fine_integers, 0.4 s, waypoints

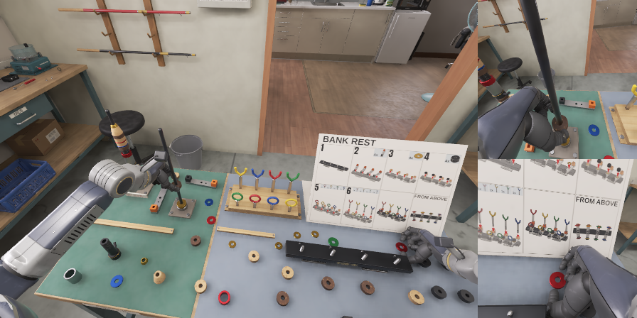R 500 -445 -3, 16 44 -88, 94 -34 0, 24, tips 17 20 106, 17 74 107, 6 44 74, -10 40 66, -21 39 60. L 551 275 134, 20 -43 -88, -91 -42 0, 16, tips 15 -25 125, 15 -66 125, 6 -45 62, -10 -43 56, -22 -42 51. Base. Head 8 42. Camera 116 11 660, 74 10 -67, 13 -99 0
49960,-44485,-261,-22974,-16072,-5766,2395,1670,1981,10629,1655,7392,10710,614,4358,7418,-983,4021,6628,-2130,3895,5986,55066,27455,13393,23743,-15195,5940,1575,1516,-2474,12460,1518,-6620,12536,636,-4477,6244,-993,-4282,5616,-2173,-4163,5088,0,0,0,1336,7320

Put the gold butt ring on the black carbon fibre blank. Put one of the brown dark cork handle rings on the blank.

49954,-44505,-268,-22973,-16073,-5765,2370,1685,2002,10631,1657,7402,10709,615,4359,7429,-986,4020,6634,-2062,3904,5988,55055,27464,5356,23773,-15185,5943,73,1608,-3748,12137,1704,-5418,12232,637,-4482,6240,-1005,-4305,5608,-2092,-4079,5139,-13,-12,0,1336,7320
